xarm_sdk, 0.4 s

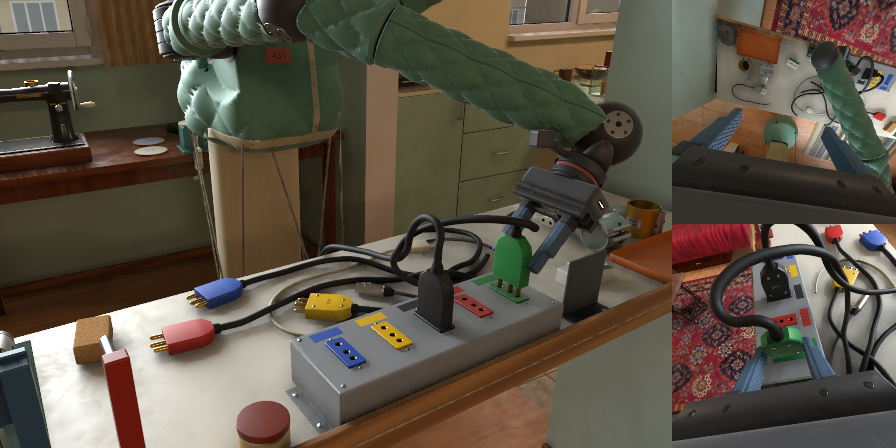R 1008 -105 998, 0 -72 -70, -100 -1 1, 49. L 884 151 1426, 0 0 -100, 0 -100 0, 110. Camera 1478 -676 1338, -79 48 -39, 52 85 -1
right.set_servo_cartesian([1008.5, -105.0, 997.9, 179.4, -45.8, -88.8])
right.set_gripper_position(381)
left.set_servo_cartesian([884.4, 151.0, 1425.8, -180.0, 0.1, 0.0])
left.set_gripper_position(850)

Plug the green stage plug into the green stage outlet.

right.set_servo_cartesian([1007.9, -104.1, 982.6, 179.7, -45.5, -89.1])
right.set_gripper_position(308)
left.set_servo_cartesian([883.7, 150.9, 1426.4, -180.0, 0.1, 0.0])
